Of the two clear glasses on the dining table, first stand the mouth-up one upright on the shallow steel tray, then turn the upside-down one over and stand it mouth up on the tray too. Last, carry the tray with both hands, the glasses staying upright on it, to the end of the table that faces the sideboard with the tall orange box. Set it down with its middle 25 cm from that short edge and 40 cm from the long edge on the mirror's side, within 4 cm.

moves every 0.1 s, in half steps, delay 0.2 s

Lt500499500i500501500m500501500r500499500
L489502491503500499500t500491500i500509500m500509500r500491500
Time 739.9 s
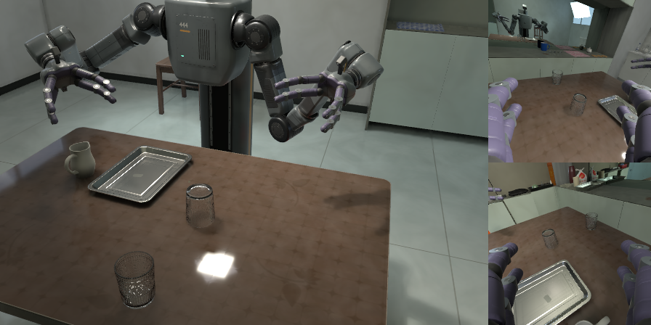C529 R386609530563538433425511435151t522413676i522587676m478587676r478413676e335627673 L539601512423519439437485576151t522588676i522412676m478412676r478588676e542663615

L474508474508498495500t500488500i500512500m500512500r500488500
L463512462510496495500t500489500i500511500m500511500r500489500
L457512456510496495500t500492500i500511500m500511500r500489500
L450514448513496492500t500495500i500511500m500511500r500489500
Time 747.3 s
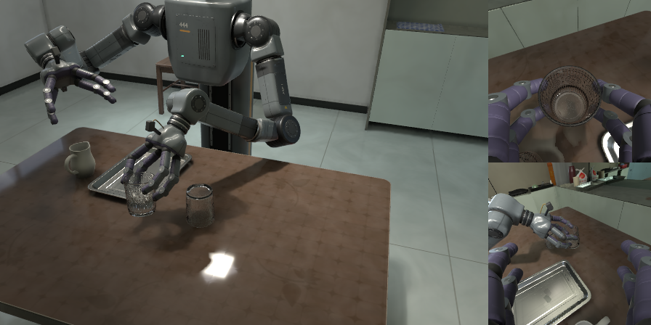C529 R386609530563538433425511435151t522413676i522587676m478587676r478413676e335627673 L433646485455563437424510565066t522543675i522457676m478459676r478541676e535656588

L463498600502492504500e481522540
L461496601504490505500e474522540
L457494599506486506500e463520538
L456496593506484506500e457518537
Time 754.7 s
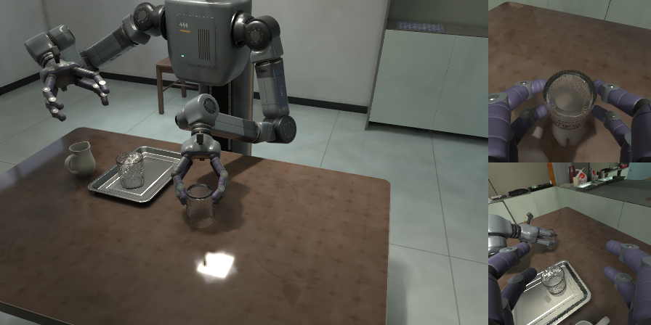C529 R386609530563538433425511435111t522434676i522564676m478564676r478436676e335627673 L472658486502564424400500497063t522541676i522459676m478456676r478545676e534663607

R500502500498500499500t500503500i500495500m500495500r500505500 L500496500t500478494i500532491m500533491r500467492
R498502496496498495500i500503500m500503500r500497500 L500484500
R497500493495498492500 L499466502
R495500492495498492500 L494448501499500504500r500469492
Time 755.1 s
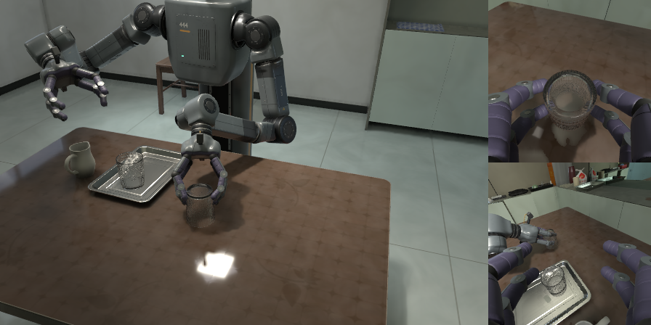C529 R386609530563538433425511435106t522435676i522560676m478560676r478440676e335627673 L472658486502565424400500497059t522539676i522460675m478458675r478542676e534663607

R495500492494496491500 L489436502500502512500e482498476
R497500491492496490500 L478442505500504522500e483500486
R496500488492496487500 L468458505500506529500
R494500487488496485500 L463470505500508533500
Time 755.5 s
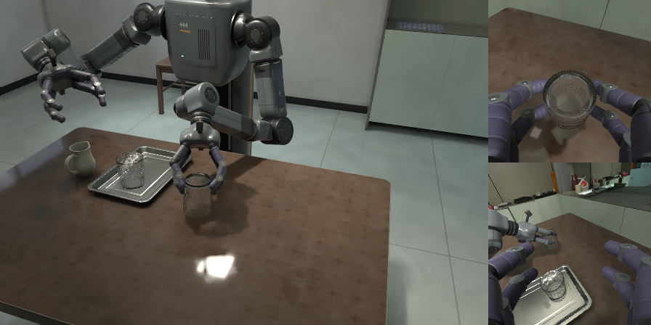C529 R385609528567531433427513433105t522438676i522562676m478562676r478438676e337630672 L470647486499564423400496498059t522539675i522461675m478458675r478542676e531663604

R494502484487494484500 L461476505500508533500
R494502484489494483500 L461478505500508533500
R495500482489494483500 L462478504499508535500
R495500482487494484500 L463476505499508535500e483506522
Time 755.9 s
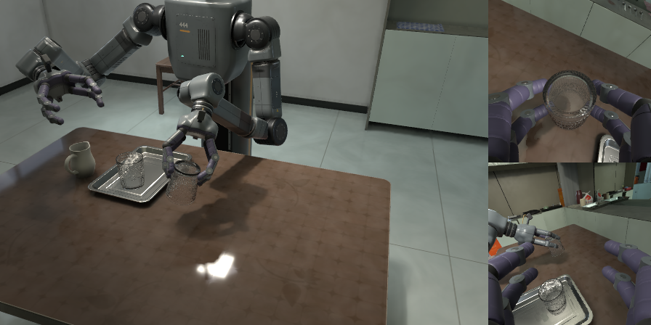C529 R384609525572518433431514429105t522438676i522562676m478562676r478438676e342636670 L462640487480562424404472503059t522539675i522460675m478458675r478542676e525664606

R495500482487494484500 L462476507500508533500e482504520
R495502482488496482500 L461476505501508534500e480504520
R496502483488496482500 L459476504500508536500e478504519
R498502482487494484500 L461474505499508535500
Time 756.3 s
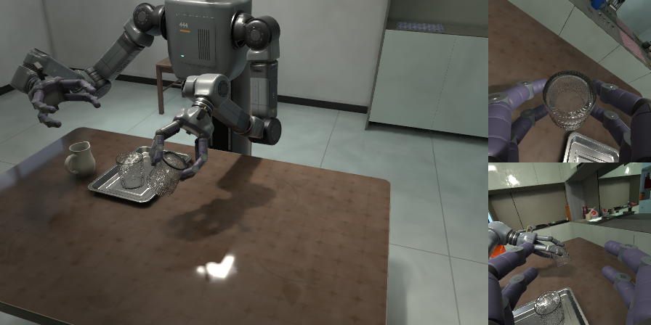C529 R383608520577500436437516424105t522438676i522562676m478562676r478438676e350644663 L451634488457553427417445509059t522539675i522460675m478458675r478542676e519666611

R496500481487494484500 L461474505500508533500
R498500482488494482500 L461474505501508534500
R498500482488494482500 L461474505501510534500
R499500480487496484500 L459474504501510534500
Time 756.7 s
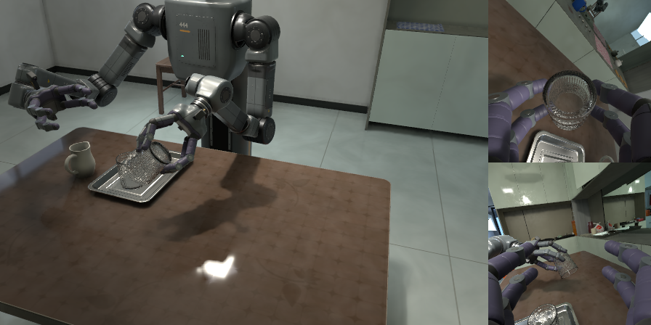C529 R382608517579486440442516420105t522438676i522562676m478562676r478438676e355647658 L442629489442541429433427513059t522539675i522460675m478458675r478542676e515667615

R499502480487496484500 L459472504501508534500
R499502480487494484500 L459470504501508534500e483500508
R499500480487494484500 L457468503501510532500e486498503
R499500480487494484500 L457468503503512533500e480498501
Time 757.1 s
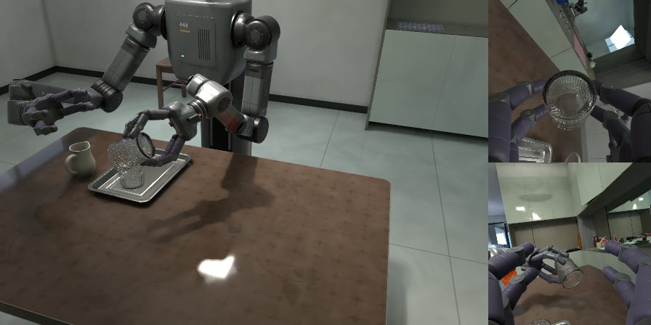C529 R382608513578470445447515416105t522438676i522562676m478562676r478438676e363650650 L433622490429524434456412515059t522539675i522460675m478458675r478542676e509667618

R499502480487496484500 L456466505501512534500e480498501
R500502481488496485500 L456464505503512533500e481498497
R502500482488496485500 L455460504503512533500e479496491
R501500484489496488500 L456458502504512531500
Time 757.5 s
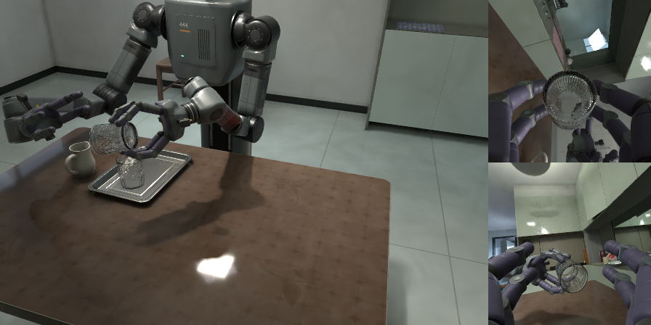C529 R381608508576454453453512413105t522438676i522562676m478562676r478438676e369650640 L422615491420506441481403517059t522539675i522460675m478458675r478542676e505666618

R500500486492496490500 L457456500505514529500
R500500488494498491500 L461456501504514527500
R501500491493498493500 L467458503503512521500
R500500493494498494500 L476466501503510514500
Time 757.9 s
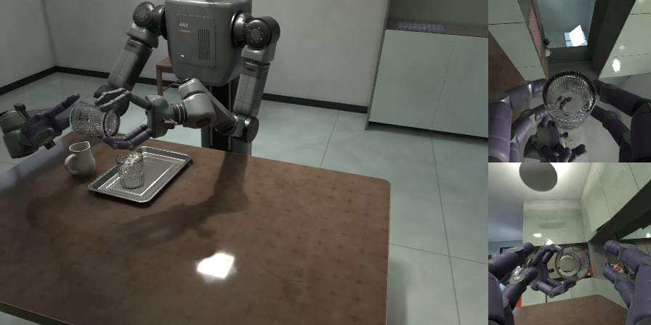C529 R381608505572444460457509410105t522438676i522562676m478562676r478438676e373648632 L412605492415487449506401514059t522539675i522460675m478458675r478542676e499665615

R501500491496498495500 L481474500502508511500
L490486501
R500500500498500499500
L502496501
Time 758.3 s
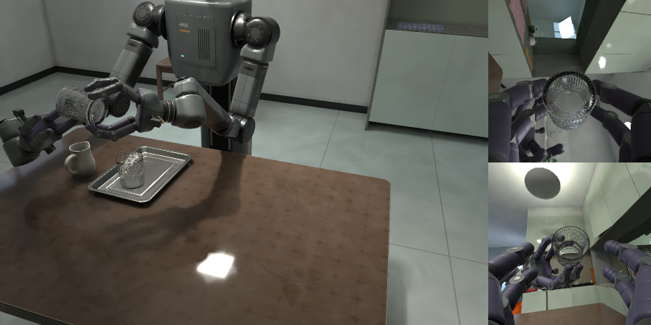C529 R381608503570438464459507409105t522438676i522562676m478562676r478438676e375646628 L406597492413477455520403510059t522539675i522460675m478458675r478542676e496664611

hold
hold
L500500500
R508492495t500506500i500496500m500496500r500504500
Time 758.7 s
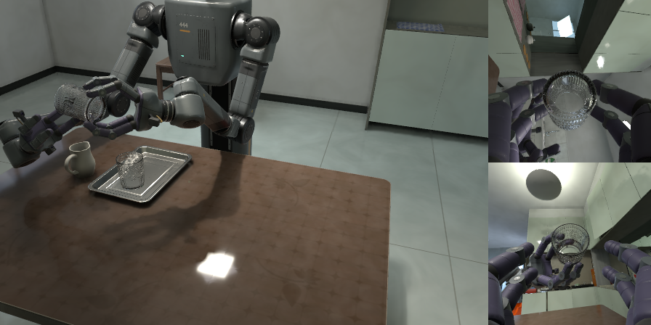C529 R381608503570438464459507409105t522438676i522562676m478562676r478438676e375646627 L406596492413477456521403510059t522539675i522460675m478458675r478542676e496664610

R520482491
R530472486
R536468481i500496500m500496500r500504500
R537466479i500496500m500496500r500504500
